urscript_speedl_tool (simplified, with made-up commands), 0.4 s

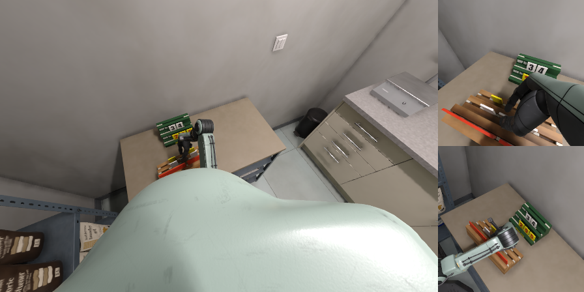R -206 743 373, -26 85 -46, -54 27 80, 2, tips 24 31 149, 27 60 147, 7 43 87, -12 40 81. Camera 889, 0 87 49, 100 0 0

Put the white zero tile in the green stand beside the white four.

speedl(in_tool([-0.032, 0.018, 0.061, 0.00, 0.00, 0.00]), a=5)
rq_move(251)
set_thumb([0.000, 0.000, 0.000])
set_index([0.000, 0.000, 0.000])
set_middle([0.000, 0.000, 0.000])
set_ring([0.000, 0.000, 0.000])
